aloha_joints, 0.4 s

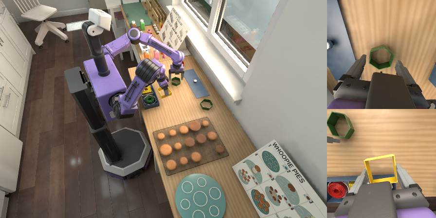R joints 155 11 38 125 -35 -49 82, 405 -80 950, 19 -2 -98, -3 -100 1, 79. L joints 109 9 59 71 -36 -85 -37, 569 33 900, 0 0 -100, -92 39 0, 86. Torso joints 702. Base. Camera -15 -883 1928, 28 53 -80, 89 -46 0
[1.909, 0.163, 1.022, 1.234, -0.632, -1.488, -0.651, 0.91, 2.706, 0.200, 0.662, 2.183, -0.615, -0.853, 1.431, 0.84, 0.702, 0.000, 0.000, 0.000]

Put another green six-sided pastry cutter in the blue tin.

[1.911, 0.164, 1.021, 1.239, -0.637, -1.482, -0.649, 0.91, 2.772, -0.069, 0.913, 2.138, -0.410, -0.841, 1.711, 0.70, 0.702, 0.000, 0.000, 0.000]
